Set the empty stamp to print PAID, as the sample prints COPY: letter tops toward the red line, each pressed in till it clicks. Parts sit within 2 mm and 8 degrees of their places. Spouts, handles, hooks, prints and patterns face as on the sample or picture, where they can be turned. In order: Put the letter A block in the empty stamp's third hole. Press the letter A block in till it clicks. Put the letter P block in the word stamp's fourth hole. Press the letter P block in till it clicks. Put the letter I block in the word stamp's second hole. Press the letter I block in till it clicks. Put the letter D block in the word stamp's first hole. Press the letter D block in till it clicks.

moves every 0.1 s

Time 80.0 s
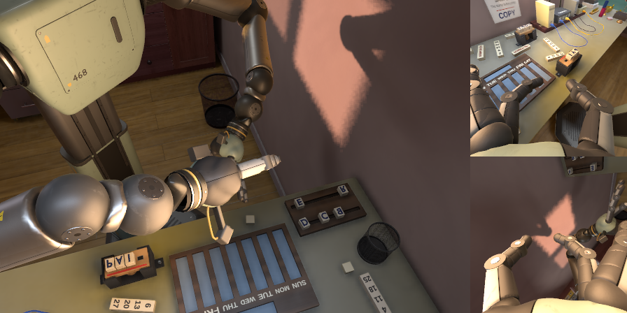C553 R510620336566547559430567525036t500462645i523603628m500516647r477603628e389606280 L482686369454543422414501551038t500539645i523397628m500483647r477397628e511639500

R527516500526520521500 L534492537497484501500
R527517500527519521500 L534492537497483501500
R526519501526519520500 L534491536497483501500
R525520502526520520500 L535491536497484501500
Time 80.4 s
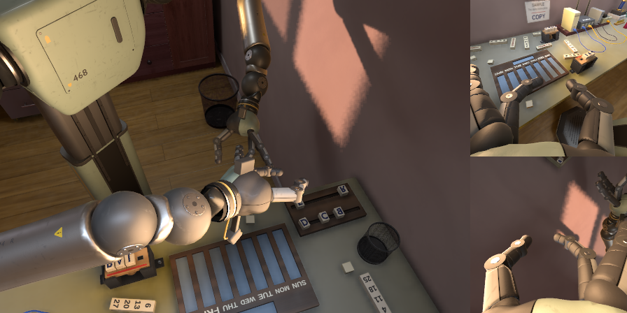C553 R522628336568545558428525565036t500462645i523603628m500516647r477603628e400614284 L498682385475540412404501528038t500539645i523397628m500483647r477397628e506622518

R524522502526520521500 L534492536497484501500
R523523502526519521500 L534491536497484500500
R522525503526519521500 L535491536497483500500
R521526503526520520500 L534490535497483500500
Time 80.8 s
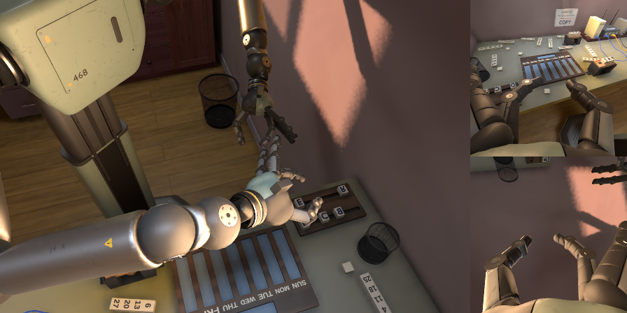C553 R532637337570545556447481583036t500462645i523603628m500516647r477603628e409622289 L513679399493537407400501507038t500539645i523397628m500483647r477397628e503603526

R520527504526520520500 L534491535497483500500
R518527505527520520500 L534490535497483500500
R517529506527521521500 L531491532497485499500
R516530506526521521500 L527492528498487499500
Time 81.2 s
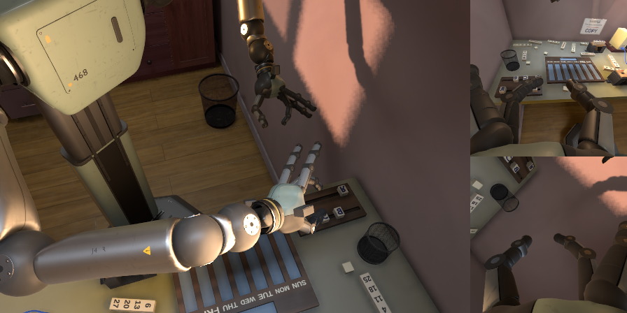C553 R542649339572545552485437576036t500462645i523603628m500516647r477603628e416631297 L529675414517533407402500482038t500539645i523397628m500483647r477397628e502590526

R515531507525521520500 L519494520498490500500
R513533508526521519500 L511496512499493500500
R511533508526521519500 L504498505
R509533509526521519500
